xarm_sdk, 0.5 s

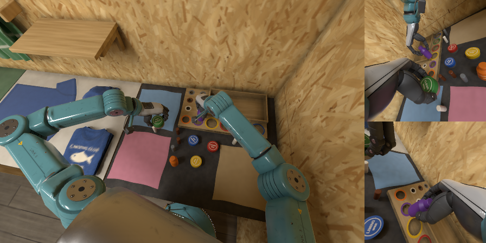R 552 165 140, -1 0 -100, 70 71 -1, 28, tips 15 24 124, 21 68 125, 4 66 125. L 411 303 167, 0 1 -100, -86 52 0, 44, tips 15 -16 125, 21 -75 125, 4 -76 125. Base. Camera 189 11 781, 38 28 -88, 50 -86 -6
right.set_servo_cartesian([551.9, 165.3, 140.3, -179.3, -0.4, 135.5])
right.set_gripper_position(249)
right.move_thumb(14.6, 23.5, 124.1)
right.move_index(20.7, 67.6, 125.3)
right.move_middle(4.1, 65.6, 125.3)
left.set_servo_cartesian([410.6, 302.7, 167.2, 179.9, 0.3, -121.1])
left.set_gripper_position(393)
left.move_thumb(15.5, -15.9, 124.5)
left.move_index(21.2, -74.8, 125.2)
left.move_middle(4.3, -75.8, 125.4)
base.move(0.0, 0.0, 0.0)

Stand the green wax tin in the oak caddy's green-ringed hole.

right.set_servo_cartesian([562.6, 184.7, 92.8, -179.9, -0.6, 136.9])
right.set_gripper_position(115)
right.move_thumb(16.5, 42.6, 119.1)
right.move_index(19.6, 52.7, 120.5)
right.move_middle(4.4, 61.3, 123.9)
left.set_servo_cartesian([410.8, 302.5, 167.7, 180.0, 0.3, -121.1])
left.set_gripper_position(260)
left.move_thumb(16.1, -32.9, 121.6)
left.move_index(21.1, -64.3, 123.2)
left.move_middle(3.9, -69.2, 123.4)
base.move(-0.2, 0.2, 0.0)
